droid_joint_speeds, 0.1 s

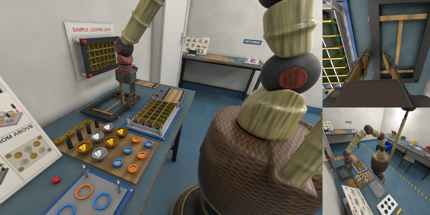R joints -2 23 34 83 0 39 -97, 629 19 34, 0 0 -100, 99 16 0, 42. Torso joints 136. Base. Camera 149 530 412, 41 -76 -50, -86 -50 7

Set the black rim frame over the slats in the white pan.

[-0.01, 0.00, 0.01, 0.01, 0.00, -0.02, 0.01, 0.68, 0.000, 0.000, 0.000, 0.00]
